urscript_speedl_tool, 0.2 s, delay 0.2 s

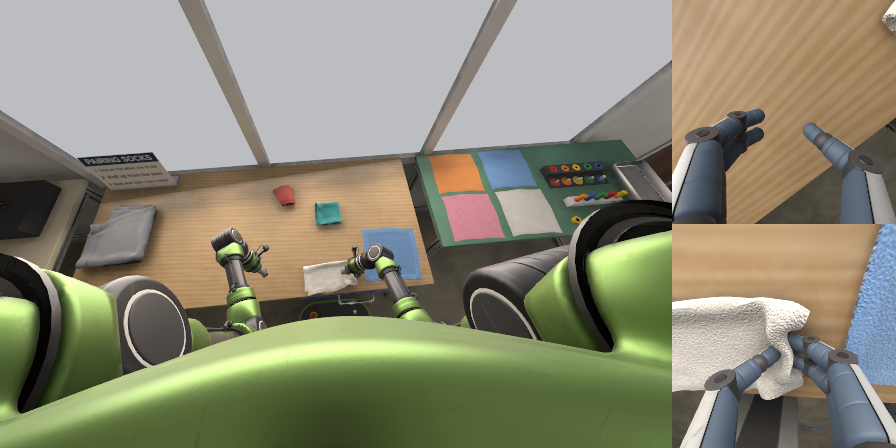R 70 1002 212, -9 100 -1, 98 9 16, 5, tips 0 -12 145, 12 10 147, -12 11 146. L -320 940 229, -1 99 13, 64 11 -76, 42, tips 0 30 145, 12 -29 147, -12 -30 147. Base. Head -5 66. Camera 1821, 0 91 41, 100 0 0

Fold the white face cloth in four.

speedl(in_tool([-0.005, -0.029, -0.054, -0.20, -0.03, 0.04]), a=5) # right
rq_move(255) # right
set_thumb([0.000, 0.000, 0.000]) # right
set_index([0.000, 0.000, 0.000]) # right
set_middle([0.000, 0.000, 0.000]) # right
speedl(in_tool([0.000, 0.000, 0.000, 0.00, 0.00, 0.00]), a=5) # left
rq_move(170) # left
set_thumb([0.000, 0.000, 0.000]) # left
set_index([0.000, 0.000, 0.000]) # left
set_middle([0.000, 0.000, 0.000]) # left
set_base([0.000, 0.000, 0.00])
set_head([0.00, 0.00])
